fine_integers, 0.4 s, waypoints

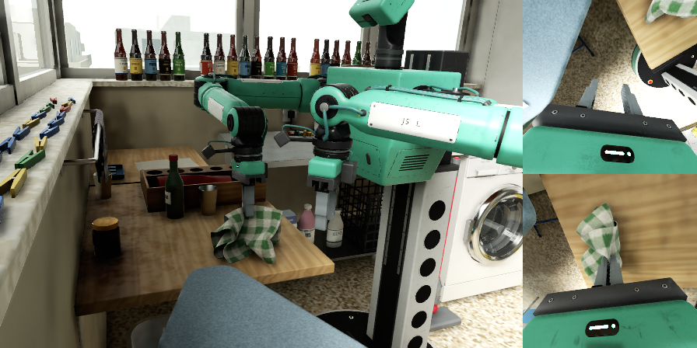R 494 95 96, 2 15 -99, -5 -99 -15, 3. L 438 337 165, 1 -1 -100, -74 -67 0, 43. Camera 828 925 450, -38 -88 -28, -92 39 3
49439,9452,9603,-29908,831,-170,316,43831,33681,16519,28664,-12806,144,4315

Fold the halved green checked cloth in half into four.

49279,5455,6639,-29115,804,-202,352,43836,33690,16506,28665,-12810,141,4315
